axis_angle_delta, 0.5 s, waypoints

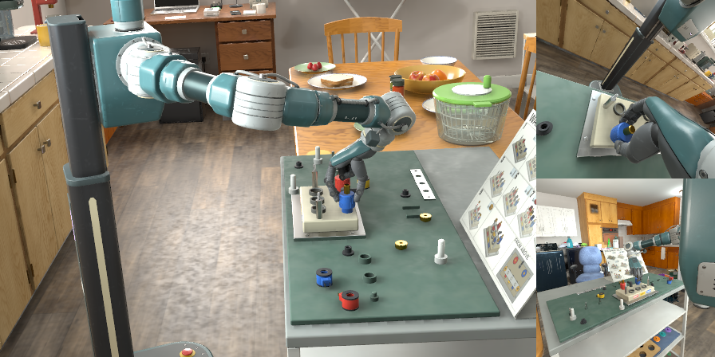R 436 -385 891, 0 -1 -100, -73 69 -1, 28, tips 15 25 124, 24 67 125, 6 68 125, -10 43 56, -22 42 51. Base. Camera -216 -1800 1548, 29 88 -36, 94 -33 -5

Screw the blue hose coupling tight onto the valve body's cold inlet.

position: -0.1 0.0 -0.1; rotation: 0.00 0.00 -1.00 61.0; gripper: 1.3; thumb: 0.3 2.2 -0.6; index: -0.2 -1.0 -0.3; middle: 0.0 -0.9 -0.3; ring: 0.0 0.0 0.0; little: 0.1 -0.1 0.1
base: 0.0 0.0 0.0
